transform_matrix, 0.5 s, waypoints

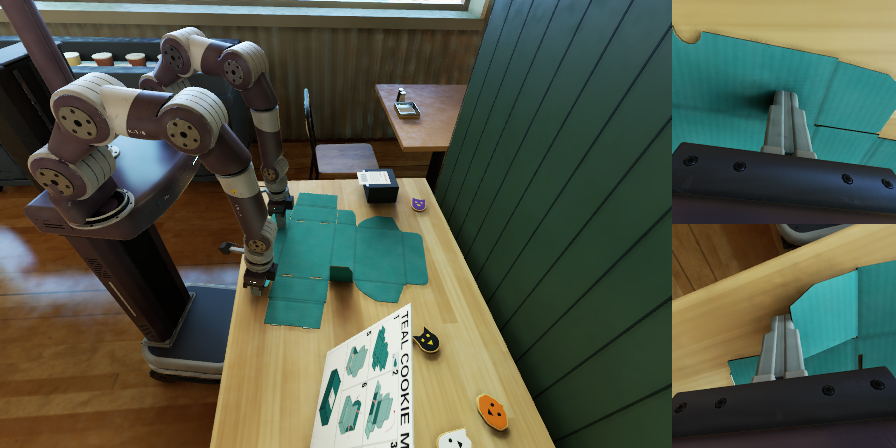R 365 -188 811, -18 -1 -98, 0 100 -1, 0. L 373 92 795, 1 0 -100, 0 100 0, 0. Base. Camera 598 -668 1545, -4 72 -69, 100 9 3
right matrix: -0.984 0.001 -0.179 0.365 0.002 1.000 -0.005 -0.188 0.179 -0.005 -0.984 0.811; gripper: 0.000
left matrix: -1.000 0.003 0.006 0.373 0.003 1.000 -0.004 0.092 -0.006 -0.004 -1.000 0.795; gripper: 0.000
base: 0.000 0.000 0.000

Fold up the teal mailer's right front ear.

right matrix: -0.984 0.001 -0.181 0.360 0.002 1.000 -0.004 -0.128 0.181 -0.004 -0.984 0.851
left matrix: -1.000 0.003 0.009 0.373 0.003 1.000 -0.005 0.092 -0.009 -0.005 -1.000 0.791
